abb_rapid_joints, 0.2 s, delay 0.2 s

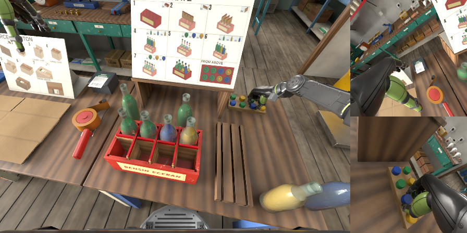R joints 77 50 -101 54 121 -38 -43, 612 -394 43, 0 -1 -100, 87 50 0, 12, tips 15 27 124, 15 65 125, 6 44 69, -10 40 61, -21 40 55. L joints 106 63 -70 87 81 -91 23, 522 387 416, 0 0 -100, -100 -1 0, 96, tips 15 12 123, 21 -106 124, 4 -106 125, -13 -107 122, -28 -104 102. Torso joints 457. Base. Head 0 52. Camera 100 0 600, 62 0 -79, 0 -100 0
T_ROB_R: MoveAbsJ [77.3,50.4,-100.5,53.5,121.5,-37.7,-43.3], vmax, fine, tool0;
T_ROB_R: g_MoveTo 12.1;
T_ROB_R: Set_thumb [15.4,27.4,124.2];
T_ROB_R: Set_index [15.4,65.5,125.3];
T_ROB_R: Set_middle [6.3,43.6,68.6];
T_ROB_R: Set_ring [-9.5,40.1,60.6];
T_ROB_R: Set_little [-21.0,39.9,54.9];
T_ROB_L: MoveAbsJ [105.7,63.3,-69.8,87.1,80.6,-90.6,22.5], vmax, fine, tool0;
T_ROB_L: g_MoveTo 96.0;
T_ROB_L: Set_thumb [15.1,12.0,123.1];
T_ROB_L: Set_index [21.1,-105.6,124.2];
T_ROB_L: Set_middle [4.0,-106.2,125.3];
T_ROB_L: Set_ring [-12.5,-106.9,121.5];
T_ROB_L: Set_little [-28.1,-104.4,102.2];
Set_torso [457.4];
Set_base [0.0,0.0,0.0];
Set_head [0.1,51.6];

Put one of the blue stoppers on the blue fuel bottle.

T_ROB_R: MoveAbsJ [90.3,59.0,-108.2,71.5,112.9,-38.7,-28.4], vmax, fine, tool0;
T_ROB_R: g_MoveTo 0.0;
T_ROB_R: Set_thumb [16.4,38.9,121.4];
T_ROB_R: Set_index [17.3,54.2,122.1];
T_ROB_R: Set_middle [6.4,43.6,65.2];
T_ROB_R: Set_ring [-9.5,40.6,58.0];
T_ROB_R: Set_little [-21.1,40.9,52.5];
T_ROB_L: MoveAbsJ [105.6,63.4,-69.8,87.3,80.6,-90.5,22.6], vmax, fine, tool0;
Set_torso [458.5];
Set_base [0.1,0.0,0.0];
Set_head [0.0,51.5];
